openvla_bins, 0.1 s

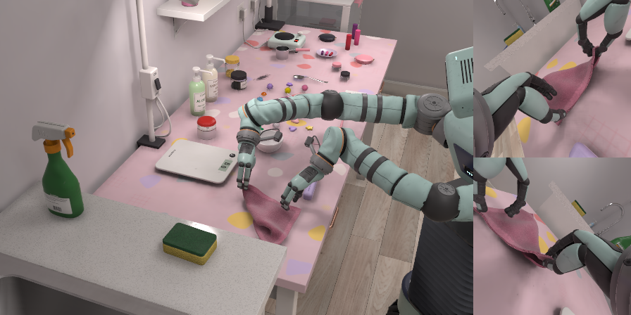R 22 76 1449, -8 96 28, -23 26 -94, 0, tips 14 33 104, 17 46 105, 3 43 104. L 142 117 1411, -26 77 58, 66 -29 69, 32, tips 13 -17 104, 17 -62 106, 3 -62 105. Camera 917, 1 -83 -56

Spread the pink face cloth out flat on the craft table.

128 128 128 128 128 128 0 128 128 128 128 128 128 128 128 128 128 130 132 128 129 123 103 128 128 128 128 128 128 128 128 128
